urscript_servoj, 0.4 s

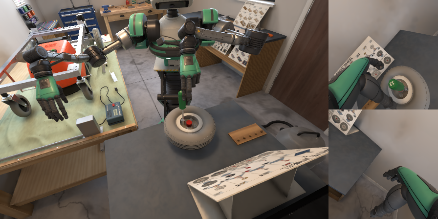R joints 64 52 -23 66 72 -87 -29, 584 -436 281, 0 0 -100, 89 46 0, 95, tips 15 -8 124, 21 102 126, 4 102 125, -12 103 122, -27 100 104. L joints 93 36 -73 111 59 -98 76, 489 63 305, 0 -1 -100, -99 -12 0, 96, tips 15 11 123, 24 -104 125, 6 -105 125, -10 -40 66, -21 -39 60. Torso joints 319. Base. Camera 1016 50 690, -72 -11 -69, -8 99 -7
servoj([1.1233, 0.9003, -0.3978, 1.1570, 1.2485, -1.5187, -0.5064]) # right
rq_move(2) # right
set_thumb([0.015, -0.008, 0.124]) # right
set_index([0.021, 0.102, 0.126]) # right
set_middle([0.004, 0.102, 0.125]) # right
set_ring([-0.012, 0.103, 0.122]) # right
set_little([-0.027, 0.100, 0.104]) # right
servoj([1.6273, 0.6196, -1.2806, 1.9360, 1.0331, -1.7040, 1.3193]) # left
rq_move(0) # left
set_thumb([0.015, 0.011, 0.123]) # left
set_index([0.024, -0.104, 0.125]) # left
set_middle([0.006, -0.105, 0.125]) # left
set_ring([-0.010, -0.040, 0.066]) # left
set_little([-0.021, -0.039, 0.060]) # left
set_torso([0.319])
set_base([0.000, 0.000, 0.0000])

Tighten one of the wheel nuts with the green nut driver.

servoj([1.1228, 0.9000, -0.3980, 1.1583, 1.2479, -1.5185, -0.5053]) # right
set_thumb([0.015, -0.009, 0.124]) # right
set_index([0.021, 0.102, 0.125]) # right
set_little([-0.028, 0.102, 0.104]) # right
servoj([1.8852, 0.3790, -1.5810, 1.6820, 1.2610, -1.9706, 2.0670]) # left
rq_move(91) # left
set_thumb([0.015, -0.008, 0.124]) # left
set_index([0.024, -0.081, 0.125]) # left
set_middle([0.007, -0.083, 0.125]) # left
set_ring([-0.010, -0.040, 0.065]) # left
set_little([-0.022, -0.039, 0.059]) # left
set_base([0.000, 0.000, -0.0003])
